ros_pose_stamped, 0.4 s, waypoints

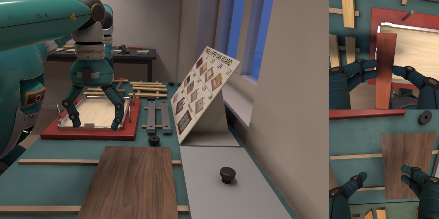R 438 -294 954, 1 -1 -100, 100 0 1, 71, tips 0 -45 145, 12 44 146, -12 44 147. L 377 166 941, 2 2 -100, 7 -100 -2, 27, tips 0 23 130, 12 -20 131, -12 -20 131. Base. Camera 571 -778 1178, 5 93 -36, 100 -4 4
right_pose: {position: {x: 0.4381, y: -0.2936, z: 0.9542}, orientation: {x: 0.708, y: 0.706, z: 0.001, w: 0.006}}
right_gripper: {position: 0.0715}
right_thumb: {thumb_x: 0.0000, thumb_y: -0.0449, thumb_z: 0.1455}
right_index: {index_x: 0.0115, index_y: 0.0435, index_z: 0.1463}
right_middle: {middle_x: -0.0115, middle_y: 0.0437, middle_z: 0.1465}
left_pose: {position: {x: 0.3766, y: 0.1658, z: 0.9412}, orientation: {x: -0.999, y: -0.034, z: -0.010, w: 0.012}}
left_gripper: {position: 0.0265}
left_thumb: {thumb_x: 0.0000, thumb_y: 0.0235, thumb_z: 0.1297}
left_index: {index_x: 0.0115, index_y: -0.0201, index_z: 0.1310}
left_middle: {middle_x: -0.0115, middle_y: -0.0201, middle_z: 0.1309}
base: {forward: 0.0000, left: 0.0000, turn_left: 0.000}

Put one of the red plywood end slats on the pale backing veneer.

right_pose: {position: {x: 0.4380, y: -0.2938, z: 0.9539}, orientation: {x: 0.708, y: 0.706, z: 0.001, w: 0.005}}
right_gripper: {position: 0.0714}
right_thumb: {thumb_x: 0.0000, thumb_y: -0.0452, thumb_z: 0.1450}
right_index: {index_x: 0.0115, index_y: 0.0429, index_z: 0.1466}
right_middle: {middle_x: -0.0115, middle_y: 0.0442, middle_z: 0.1463}
left_pose: {position: {x: 0.3882, y: 0.0194, z: 0.9220}, orientation: {x: -1.000, y: -0.015, z: -0.011, w: 0.007}}
left_gripper: {position: 0.0118}
left_thumb: {thumb_x: 0.0000, thumb_y: 0.0178, thumb_z: 0.1270}
left_index: {index_x: 0.0115, index_y: -0.0150, index_z: 0.1288}
left_middle: {middle_x: -0.0115, middle_y: -0.0151, middle_z: 0.1286}
base: {forward: 0.0001, left: 0.0002, turn_left: 0.000}
